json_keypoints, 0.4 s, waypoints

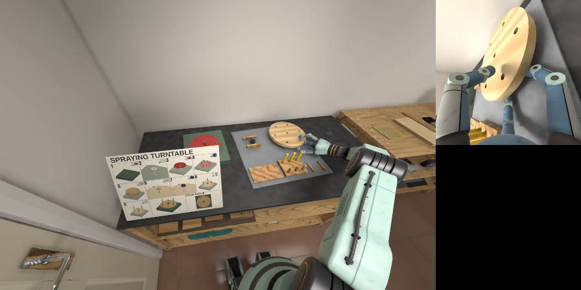R 580 -390 42, 78 52 -36, -30 -20 -93, 52, tips 0 -34 147, 29 17 146, -30 17 147. Base. Camera 51 199 692, 66 -10 -74, -14 -99 0
{"arm": {"points": [486.5, -451.6, 85.1, 590.7, -382.5, 76.1, 569.3, -396.7, 8.6], "thumb": [0.0, -34.3, 146.7], "index": [29.4, 16.8, 146.5], "middle": [-29.9, 16.7, 147.0]}, "base": [0.0, 0.0, 0.000]}

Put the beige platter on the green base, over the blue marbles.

{"arm": {"points": [486.0, -453.2, 78.4, 588.5, -385.8, 75.1, 577.3, -390.9, 25.1], "thumb": [0.0, -22.7, 144.2], "index": [17.3, 9.9, 143.6], "middle": [-16.4, 9.2, 143.2]}, "base": [-0.1, -0.1, 0.000]}
